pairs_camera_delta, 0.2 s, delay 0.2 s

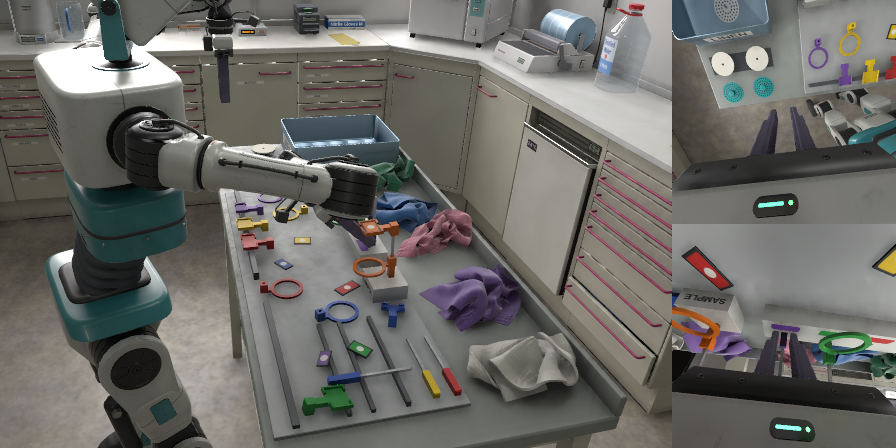R 70 31 1334, 66 56 50, -24 -48 84, 21. L -297 -341 1577, -3 87 49, 24 48 -84, 24. Base. Camera 738, 3 -87 -49

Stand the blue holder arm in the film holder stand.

R: position x=-13 y=-10 z=-11 | base forward=+0 left=+0 turn_left=+0.0
